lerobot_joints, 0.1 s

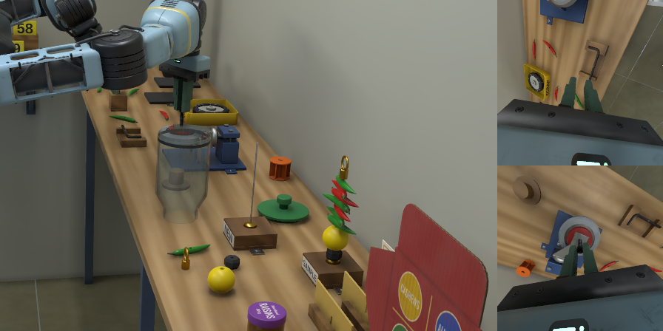R joints 132 4 -87 63 -83 97 -157, 586 5 133, 0 2 -100, -60 80 2, 12. L joints 136 48 -88 135 -105 90 -4, 464 177 134, 49 0 -87, -87 0 -49, 17. Torso joints 325. Base. Camera 189 -1761 643, 29 90 -33, 96 -28 8
{"right_j1.pos": 132.1, "right_j2.pos": 4.1, "right_j3.pos": -86.5, "right_j4.pos": 63.0, "right_j5.pos": -82.8, "right_j6.pos": 97.1, "right_j7.pos": -156.9, "right_grip.pos": 11, "left_j1.pos": 135.7, "left_j2.pos": 48.4, "left_j3.pos": -87.7, "left_j4.pos": 134.6, "left_j5.pos": -104.8, "left_j6.pos": 90.5, "left_j7.pos": -3.9, "left_grip.pos": 15, "t1.pos": 324.9, "forward.pos": 0.0, "left.pos": 0.0, "turn_left.pos": 0.0}

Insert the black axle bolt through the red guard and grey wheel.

{"right_j1.pos": 131.6, "right_j2.pos": 4.3, "right_j3.pos": -86.7, "right_j4.pos": 63.5, "right_j5.pos": -83.0, "right_j6.pos": 96.6, "right_j7.pos": -156.7, "right_grip.pos": 8, "left_j1.pos": 135.7, "left_j2.pos": 48.4, "left_j3.pos": -87.7, "left_j4.pos": 134.6, "left_j5.pos": -104.8, "left_j6.pos": 90.5, "left_j7.pos": -3.9, "left_grip.pos": 15, "t1.pos": 324.9, "forward.pos": -0.1, "left.pos": 0.1, "turn_left.pos": 0.0}
